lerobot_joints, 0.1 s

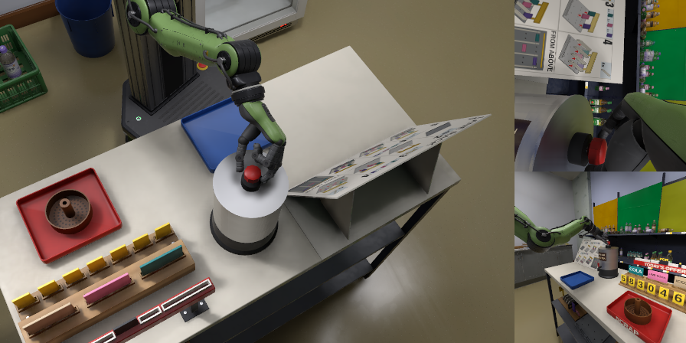R joints 29 27 85 -61 -35, 651 -453 1113, 22 -73 -64, 96 28 0, 23, tips 15 20 124, 15 73 125, 6 44 73, -10 40 65. Torso joints 863. Base. Camera 918 -890 2058, -24 41 -88, 76 64 9
{"j1.pos": 29.0, "j2.pos": 27.1, "j3.pos": 85.1, "j4.pos": -60.8, "j5.pos": -35.4, "grip.pos": 24, "thumb_x.pos": 15.4, "thumb_y.pos": 20.4, "thumb_z.pos": 123.9, "index_x.pos": 14.9, "index_y.pos": 72.9, "index_z.pos": 125.2, "middle_x.pos": 6.4, "middle_y.pos": 43.5, "middle_z.pos": 73.4, "ring_x.pos": -9.8, "ring_y.pos": 40.1, "ring_z.pos": 65.2, "t1.pos": 863.3, "forward.pos": 0.0, "left.pos": 0.0, "turn_left.pos": 0.0}

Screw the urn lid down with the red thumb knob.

{"j1.pos": 29.0, "j2.pos": 27.1, "j3.pos": 85.0, "j4.pos": -61.0, "j5.pos": -35.1, "grip.pos": 20, "thumb_x.pos": 15.4, "thumb_y.pos": 23.5, "thumb_z.pos": 123.9, "index_x.pos": 14.9, "index_y.pos": 68.9, "index_z.pos": 125.2, "middle_x.pos": 6.4, "middle_y.pos": 43.6, "middle_z.pos": 74.3, "ring_x.pos": -9.8, "ring_y.pos": 40.2, "ring_z.pos": 66.1, "t1.pos": 863.3, "forward.pos": 0.0, "left.pos": 0.0, "turn_left.pos": 0.0}
